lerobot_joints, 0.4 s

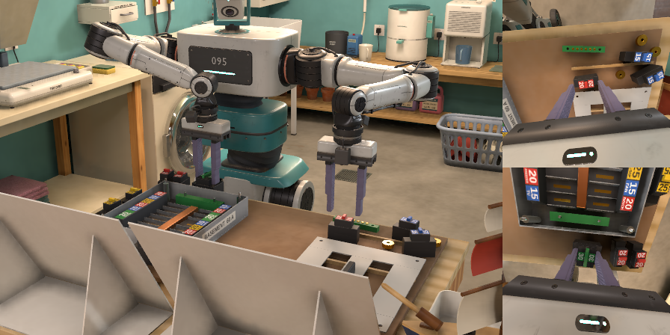R joints 107 3 -107 113 -80 69 -72, 292 39 75, 0 1 -100, -4 -100 -1, 41. L joints 80 88 -79 108 -90 92 -155, 370 465 98, 0 0 -100, -8 100 0, 58. Torso joints 347. Base. Camera 1817 979 749, -83 -44 -34, -46 89 -1
{"right_j1.pos": 107.1, "right_j2.pos": 3.1, "right_j3.pos": -106.9, "right_j4.pos": 113.3, "right_j5.pos": -80.0, "right_j6.pos": 68.8, "right_j7.pos": -71.6, "right_grip.pos": 32, "left_j1.pos": 80.2, "left_j2.pos": 87.6, "left_j3.pos": -78.9, "left_j4.pos": 107.9, "left_j5.pos": -90.0, "left_j6.pos": 91.6, "left_j7.pos": -155.3, "left_grip.pos": 45, "t1.pos": 347.1, "forward.pos": 0.0, "left.pos": 0.0, "turn_left.pos": 0.0}

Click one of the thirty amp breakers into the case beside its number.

{"right_j1.pos": 112.1, "right_j2.pos": 6.8, "right_j3.pos": -100.5, "right_j4.pos": 108.4, "right_j5.pos": -71.3, "right_j6.pos": 76.0, "right_j7.pos": -80.1, "right_grip.pos": 25, "left_j1.pos": 80.1, "left_j2.pos": 87.5, "left_j3.pos": -78.9, "left_j4.pos": 107.8, "left_j5.pos": -90.0, "left_j6.pos": 91.6, "left_j7.pos": -155.3, "left_grip.pos": 45, "t1.pos": 347.3, "forward.pos": -0.3, "left.pos": 0.0, "turn_left.pos": 0.0}
